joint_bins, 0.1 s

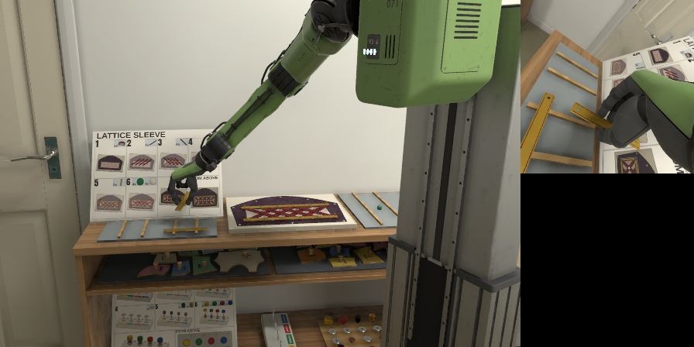R joints -36 61 58 -5 82, 220 -713 82, 1 -19 -98, 77 -63 13, 16, tips 14 30 124, 24 60 125, 6 61 125, -10 40 63. Torso joints 909. Base. Camera 683 573 548, -48 -83 -27, -87 50 0

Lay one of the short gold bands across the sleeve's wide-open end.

117 131 131 140 127 1 128 128 128 128 128 128 128 128 128 128 128 128 128 128 128 128
